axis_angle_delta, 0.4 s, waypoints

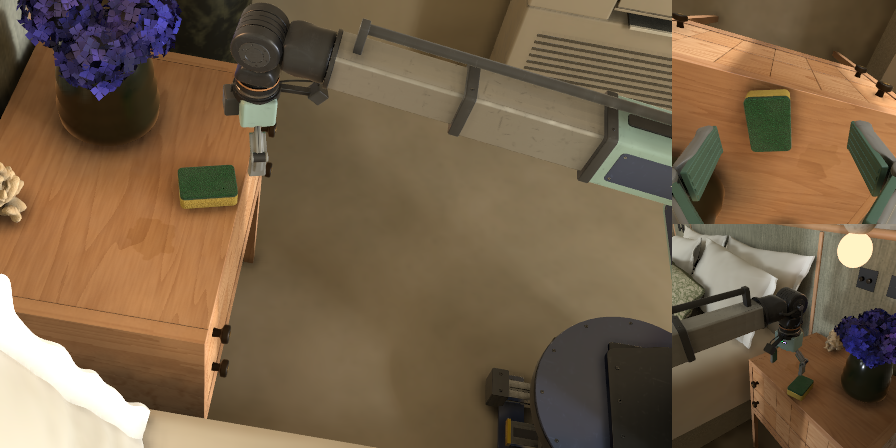R 842 -49 141, 0 0 -100, -30 95 0, 96. Camera 732 838 1190, -3 -59 -81, -98 -12 12

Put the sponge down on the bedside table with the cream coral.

done
